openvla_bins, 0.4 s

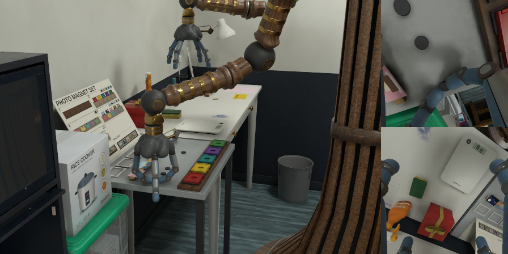R -10 -306 2042, 0 95 30, -53 26 -81, 195, tips 0 -110 179, 109 0 179, 0 109 179, -109 0 179. L -119 189 1469, 0 95 31, 100 -3 9, 13, tips 0 17 163, 137 0 165, 0 -16 163, -141 0 162. Base. Camera 631, 0 -95 -30

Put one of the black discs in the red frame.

128 128 128 128 128 128 255 128 128 128 128 128 128 128 128 128 128 128 128 148 101 120 128 128 128 13 128 128 128 128 128 128 128 128 128 132 128 130 128 128 128
